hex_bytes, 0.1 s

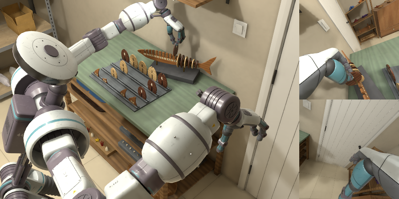R 270 844 762, 0 100 0, 91 0 41, 119, tips 21 -14 152, 30 130 154, 6 130 155. L 128 1112 1823, 4 100 -3, -86 5 50, 0, tips 22 -48 154, 29 -69 154, 5 -67 155. Base. Camera 1360, -2 65 76, 100 3 0

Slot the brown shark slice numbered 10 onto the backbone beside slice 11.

8008008008008008000008008008008008008008008008007FE80883A800800800FFF800800800800800800800800800800800800
